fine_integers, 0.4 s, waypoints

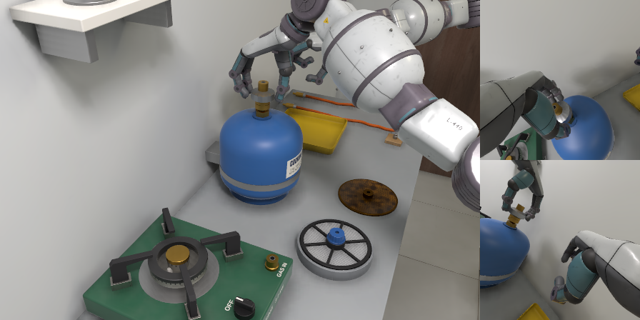R 841 -84 226, 49 20 -85, 78 32 53, 23, tips 24 28 133, 25 88 135, 8 54 93. L 880 158 277, 0 -1 -100, -99 11 0, 60, tips 21 -17 153, 34 -98 155, 9 -98 155. Base. Camera 641 1061 700, 26 -79 -55, -95 -31 1
84112,-8442,22629,15371,22856,6552,2285,2364,2816,13304,2487,8849,13532,849,5433,9293,87994,15802,27727,20972,-23350,141,6048,2131,-1731,15349,3410,-9805,15485,891,-9834,15462,0,0,0

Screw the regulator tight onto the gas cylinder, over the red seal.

84110,-8388,22623,15345,22884,6529,2306,2405,2734,13234,2472,8795,13456,851,5435,9306,87993,15837,27699,20969,-23407,95,5227,2131,-2231,15349,3410,-9205,15485,891,-9334,15462,9,2,0
